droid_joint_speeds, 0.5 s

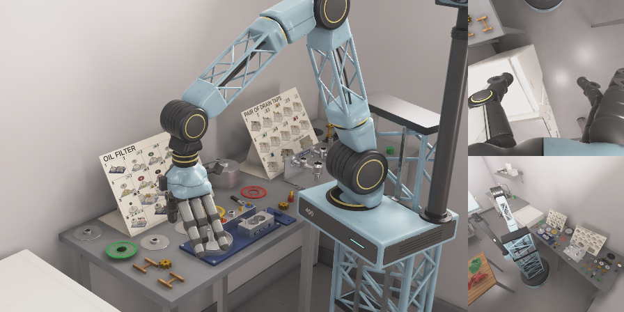R joints 8 14 13 108 -4 58 -81, 636 38 399, 0 0 -100, 3 100 0, 127, tips 0 -77 176, 30 125 157, 0 74 178, -30 125 157. Torso joints 610. Base. Camera 1288 1243 1209, -50 -76 -41, -84 54 1

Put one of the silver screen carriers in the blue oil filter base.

[0.26, 0.17, -0.19, -0.08, 0.02, -0.09, -0.11, 0.37, 0.000, 0.021, -0.002, 0.000, 0.000, 0.000, 0.000, -0.036, -0.001, 0.000, 0.000, 0.000, 0.000, 0.000, 0.000, 0.000]
